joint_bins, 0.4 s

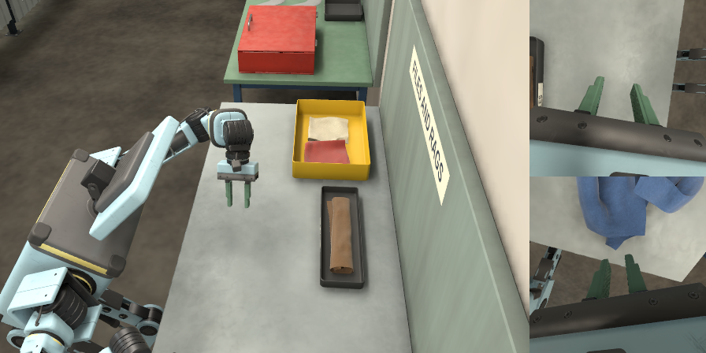R joints 144 93 -83 129 106 -111 10, 332 -430 88, 0 0 -100, 49 -87 0, 23. L joints 143 35 -74 92 119 -92 -32, 500 96 225, 1 -42 -91, -99 14 -7, 41. Torso joints 296. Base. Camera 675 -996 1276, -7 75 -65, 100 7 -3

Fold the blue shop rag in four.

116 133 121 139 117 143 163 53 128 128 128 128 128 128 128 95 128 128 128 128
